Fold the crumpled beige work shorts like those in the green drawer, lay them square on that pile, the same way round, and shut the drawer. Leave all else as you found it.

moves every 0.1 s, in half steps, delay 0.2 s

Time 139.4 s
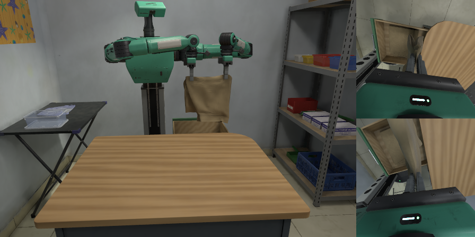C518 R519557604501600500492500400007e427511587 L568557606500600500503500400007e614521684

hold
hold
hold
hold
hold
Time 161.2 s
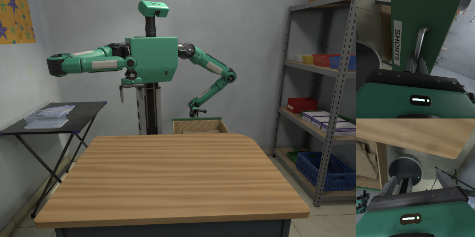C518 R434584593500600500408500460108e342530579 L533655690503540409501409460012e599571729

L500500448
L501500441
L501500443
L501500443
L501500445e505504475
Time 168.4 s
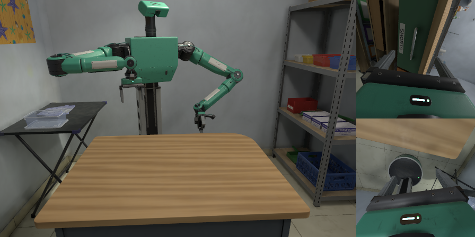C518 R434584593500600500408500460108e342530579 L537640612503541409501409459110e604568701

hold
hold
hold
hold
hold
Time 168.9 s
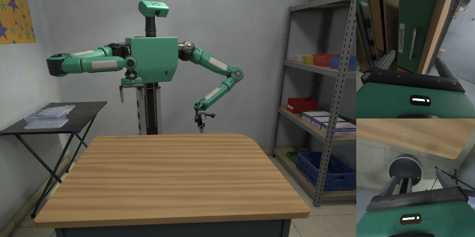C518 R434584593500600500408500460108e342530579 L538639613503541409501409460110e604567701

hold
hold
hold
hold
hold
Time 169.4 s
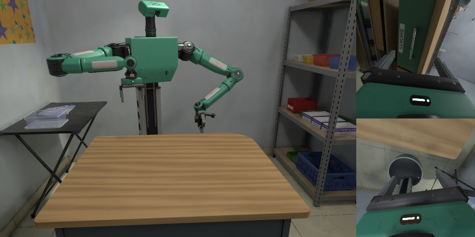C518 R434584593500600500408500460108e342530579 L538640613503541409501409460110e604567701

done
